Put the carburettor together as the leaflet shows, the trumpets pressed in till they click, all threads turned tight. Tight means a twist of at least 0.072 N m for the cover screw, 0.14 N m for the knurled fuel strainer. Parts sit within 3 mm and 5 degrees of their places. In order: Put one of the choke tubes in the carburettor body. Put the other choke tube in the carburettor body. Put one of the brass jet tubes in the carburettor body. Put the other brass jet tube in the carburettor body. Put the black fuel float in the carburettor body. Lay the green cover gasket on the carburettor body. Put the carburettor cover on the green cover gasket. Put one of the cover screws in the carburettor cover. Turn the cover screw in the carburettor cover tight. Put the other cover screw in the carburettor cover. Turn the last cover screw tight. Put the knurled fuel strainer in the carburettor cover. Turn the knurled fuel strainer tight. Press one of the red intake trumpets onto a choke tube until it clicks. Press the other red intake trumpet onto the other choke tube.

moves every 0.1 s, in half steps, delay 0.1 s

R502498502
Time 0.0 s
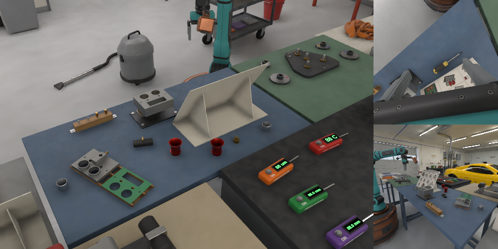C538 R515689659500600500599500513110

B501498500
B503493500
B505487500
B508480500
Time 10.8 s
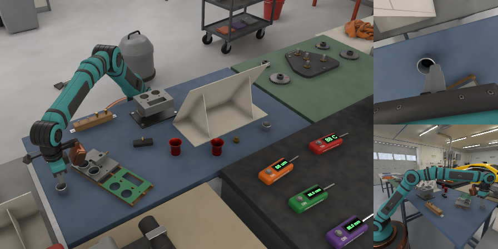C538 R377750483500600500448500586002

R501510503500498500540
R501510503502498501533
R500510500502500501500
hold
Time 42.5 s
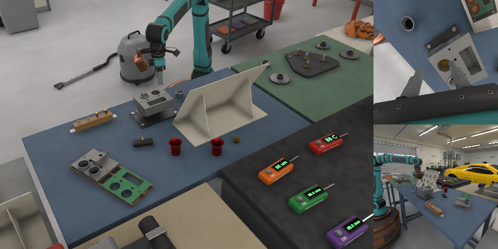C538 R457721611499600499520499402056

B524434501
B525432501
B525431500
B525432500
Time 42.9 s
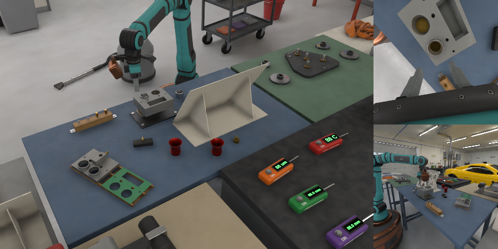C538 R431721596500600499520499402056

B525433500
B525434501
B524436501
B522439500
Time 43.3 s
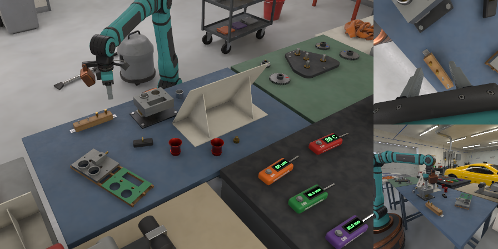C538 R404721581500600499520499402056

B520443500
R502496502 B519448500
B518453500
B516458500
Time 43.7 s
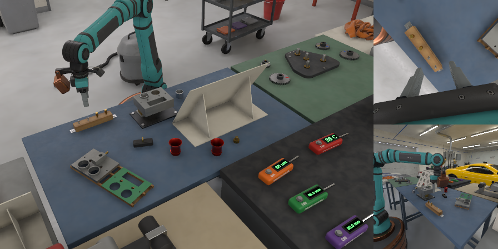C538 R382721570500600499520499402056

B513464500
B510470500
B508477501
B506484501
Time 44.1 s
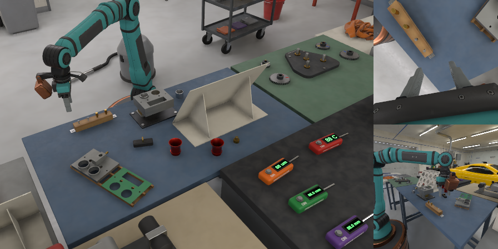C538 R368721562500600499520499402056

B504491500
hold
hold
hold
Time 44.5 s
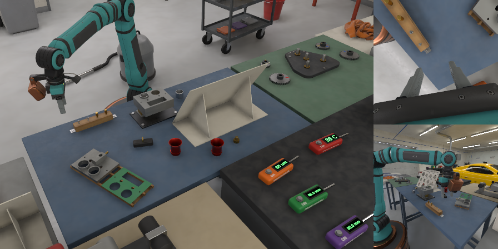C538 R365721560500600499520499402056

hold
R523488515500502500500
R552478533500504500500
R588474557500508500500
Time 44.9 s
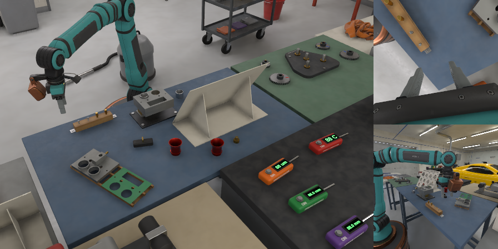C538 R367720561500600499520499402056

R614478572500510500500
R629484581500514500500
R636490584500516500500
R637494585500518500500
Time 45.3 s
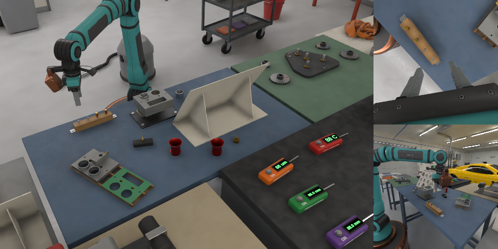C538 R386717573499600499514499401056

R637498585500518498500
R636500585500518498500
R636502586500516498500
R636506586500516498500
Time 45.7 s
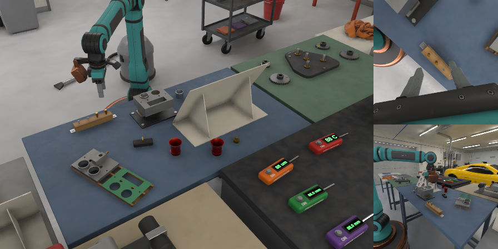C538 R408717587499600499503499400056

R636508586500518498500
R636512587502518498500
R637514586502518498500
R635518586502518498500
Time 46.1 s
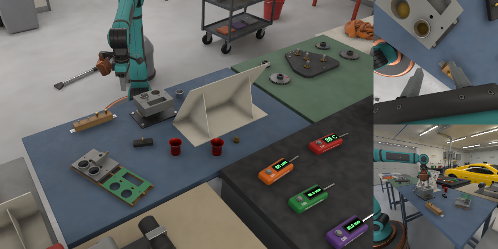C538 R431719601499600499493499400056

R636522585500518498500
R634526585500518498500
R633532584500516498500
R632538583502516498500
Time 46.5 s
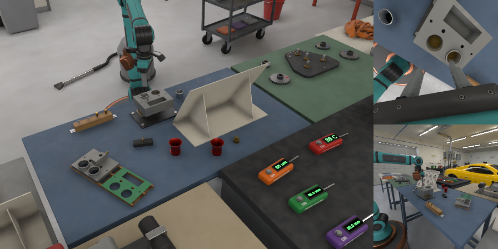C538 R454723615499600499482499402056

R630548581502516498500
R625562577502516498500
R616576572501516496500
R590588559501512496500
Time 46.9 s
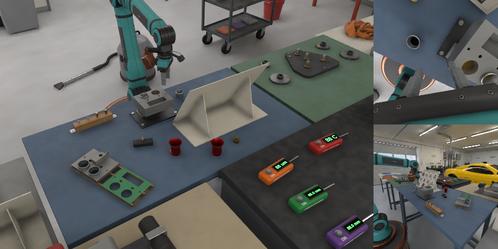C538 R475732628498600499473499404056

R564590542501508498500
R535568525
hold
hold
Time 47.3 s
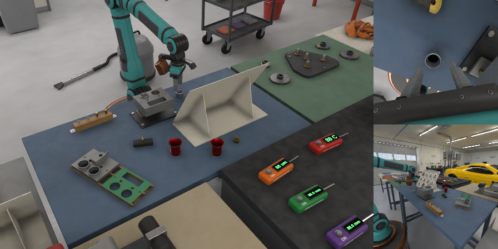C538 R486745635499600500468500405056

hold
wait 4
R498500501
hold
hold
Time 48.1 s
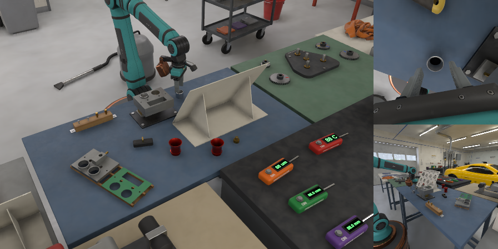C538 R486746635500600500468500405056

hold
R501510502
R503522503499502498500
R503530503
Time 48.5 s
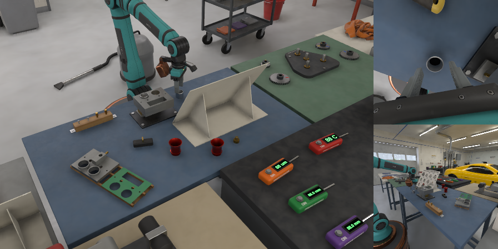C538 R486748635500600500468500405056

R501528502
R499520503
hold
hold
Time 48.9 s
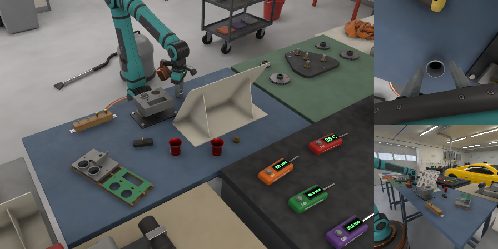C538 R486752635500600500468500405056

R501498502
R501498502500500500460
R501498502500500500460
R500498500500500500460
R498498501500500500490
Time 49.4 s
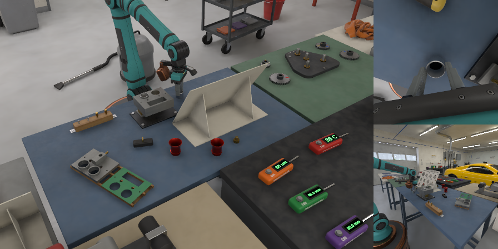C538 R486752635500600500468500405039

R498498501500500500490
R499498503500500500490
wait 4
R497458499
R491416492
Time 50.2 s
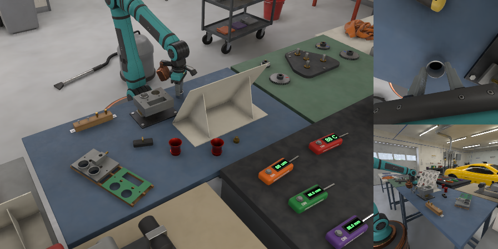C538 R486752635500600500468500405038

R474378479
R453366461500498500500
R428376438
R407394420
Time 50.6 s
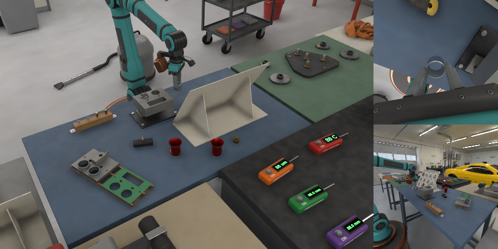C538 R482733630501600500468500405038

R393430405
R388462402
R403498418
R428522442
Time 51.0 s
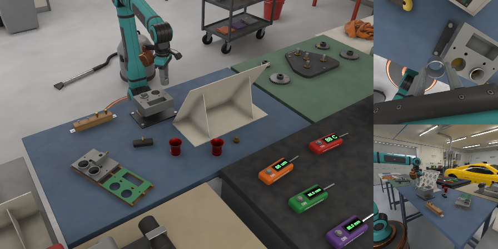C538 R465721615501600501469501405038

R458526468
hold
hold
hold
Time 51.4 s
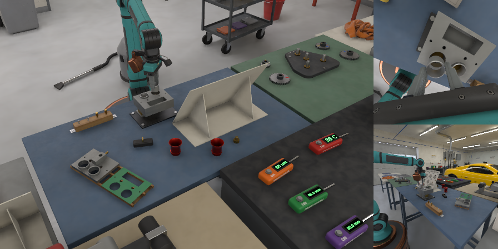C538 R458725609501600500468500405038

hold
R502500499
R503502497
R504506494
R504508494
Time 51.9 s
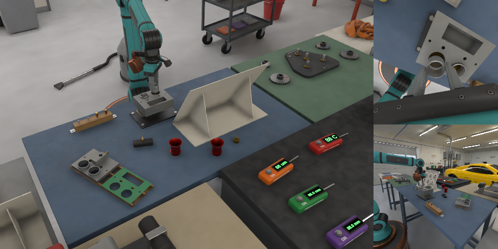C538 R458726609500600500468500405038

R503508495
R501508497
R500510500
R501510502
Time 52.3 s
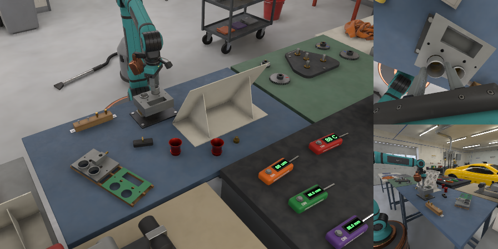C538 R458727608500600500468500405038

R499512503
R499512503
R499512503
R501510502
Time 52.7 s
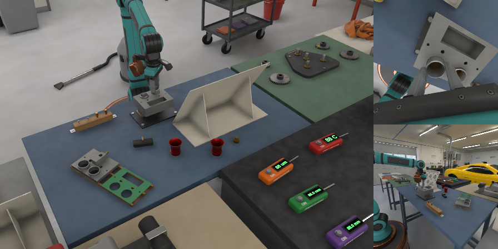C538 R458730608500600500468500405038

R501512502
R501510502
R499510503
R499510503
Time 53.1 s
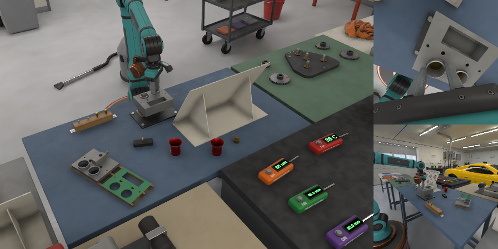C538 R458732608500600500468500405038

R498508501
hold
hold
R501500502498500501510
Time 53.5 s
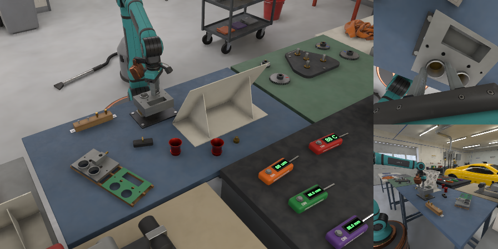C538 R458733608500600500468500405038

hold
hold
R501500502500500500500
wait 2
R491476499
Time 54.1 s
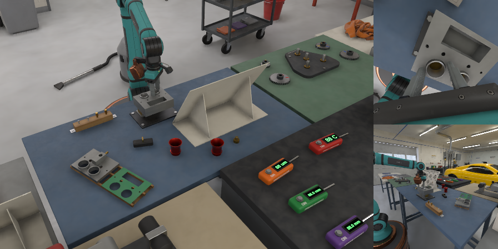C538 R458733608500600500469500405048

R480456496500500500494
R442450485
R405462474500500500495
R374486464
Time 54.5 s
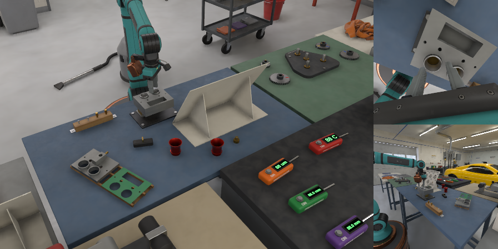C538 R453727606500600500469500405037

R358504458500500500494
R351522457
R347532458499500503497
R350540459
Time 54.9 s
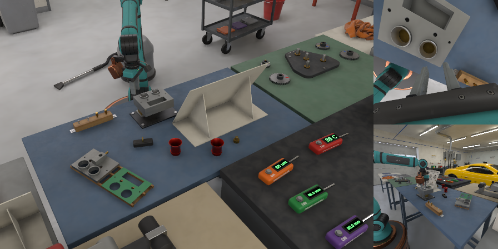C538 R430728599501600500469501405028

R355548461
R376554467
R401556474501500502500
R440540484
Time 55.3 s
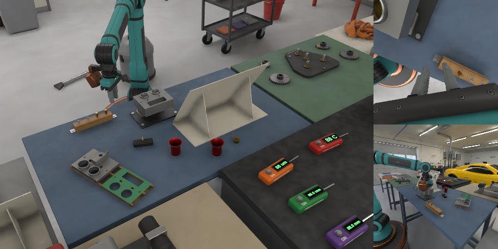C538 R407736592501600500469500405028

R470522493
hold
hold
hold
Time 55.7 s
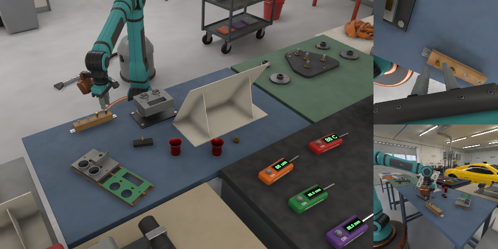C538 R401741591500600500469501405028

hold
R499514498
R497528497498502501500
R497538497
R498536501
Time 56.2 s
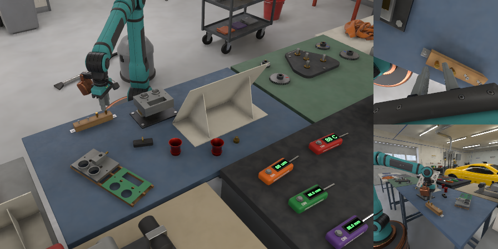C538 R401744590500600500468500405028

R500524500
hold
R501502502
hold
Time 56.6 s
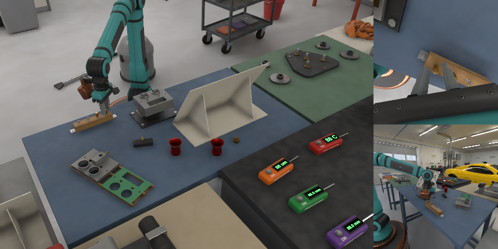C538 R401748590500600500468500405028

R501498502500500500472
hold
hold
hold
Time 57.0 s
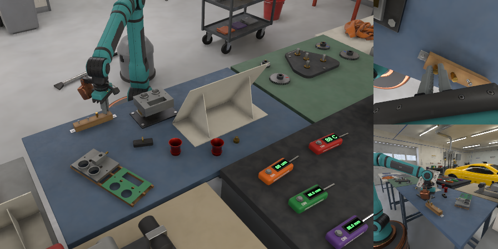C538 R401748590500600500468500405010

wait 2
R501466502
R503430503
R523394507500506500500
R550378511500514500500
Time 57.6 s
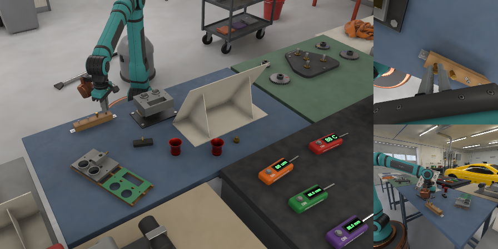C538 R401741590500600500468500405010

R586382517500522500500
R617398520500530500500
R638420525500534500500
R650436529500536500500
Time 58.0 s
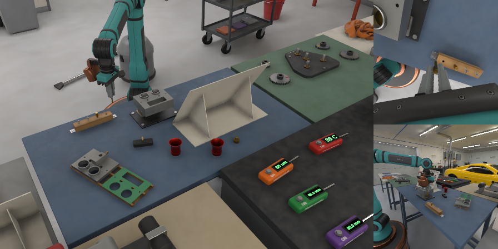C538 R416723592499600500455499411010

R656452530499536498500
R661468531501534497500
R663486530501534497500
R657506529500534497500
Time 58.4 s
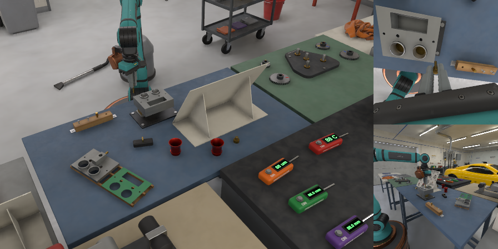C538 R442715597498600499438499422010

R624530524500528497500
R587546518500520497500
R545538511500512497500
R520522505
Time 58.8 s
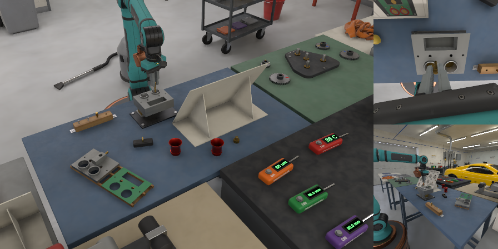C538 R462720600499600500427499432010

hold
hold
hold
R499500501
R499504501499500499500
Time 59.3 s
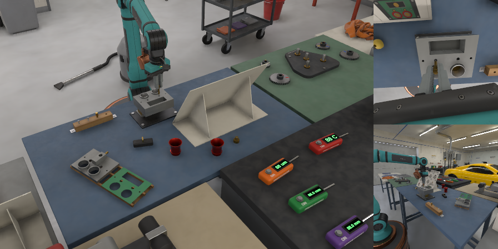C538 R463722600499600500425499433010

R499508501497500497500
R500510503496500496500
R500512503
R500512503
